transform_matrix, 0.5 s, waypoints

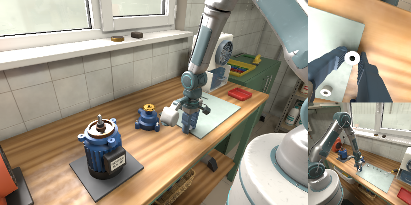R 436 108 17, 1 0 -100, -39 92 0, 31. Base. Camera -127 487 539, 81 -31 -50, -35 -94 3
matrix: -0.921 -0.389 0.008 0.436 -0.389 0.921 0.002 0.108 -0.008 -0.001 -1.000 0.017; gripper: 0.031
base: 0.000 0.000 0.000

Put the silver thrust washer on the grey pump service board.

matrix: -0.921 -0.389 0.008 0.436 -0.389 0.921 0.003 0.108 -0.008 -0.001 -1.000 0.016; gripper: 0.046
